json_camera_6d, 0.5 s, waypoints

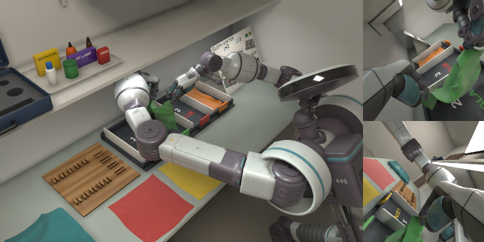R -42 -101 1571, -56 67 49, -59 8 -80, 0, tips 20 45 152, 26 58 153, 7 59 154. L -157 -122 1715, -2 73 68, -67 50 -55, 0, tips 22 -51 153, 31 -67 155, 6 -62 153. Base. Camera 1131, 2 -78 -63
{"right": {"position": [-0.042, -0.101, 1.571], "rotation": [0.576, 0.738, -0.351, -0.595, 0.084, -0.800], "gripper": 0.000, "thumb": [0.020, 0.045, 0.152], "index": [0.026, 0.058, 0.153], "middle": [0.007, 0.059, 0.154]}, "left": {"position": [-0.157, -0.122, 1.715], "rotation": [0.744, 0.466, -0.479, -0.668, 0.500, -0.552], "gripper": 0.000, "thumb": [0.022, -0.051, 0.153], "index": [0.031, -0.067, 0.155], "middle": [0.006, -0.062, 0.153]}, "base": [0.000, 0.000, 0.000]}

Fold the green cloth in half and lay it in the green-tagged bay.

{"right": {"position": [-0.014, -0.117, 1.598], "rotation": [0.590, 0.726, -0.354, -0.598, 0.098, -0.795], "gripper": 0.000, "thumb": [0.024, 0.067, 0.144], "index": [0.029, 0.043, 0.147], "middle": [0.007, 0.053, 0.150]}, "left": {"position": [-0.138, -0.126, 1.737], "rotation": [0.742, 0.470, -0.477, -0.668, 0.465, -0.581], "gripper": 0.000, "thumb": [0.024, -0.075, 0.143], "index": [0.029, -0.049, 0.148], "middle": [0.006, -0.055, 0.150]}, "base": [0.001, 0.000, 0.000]}
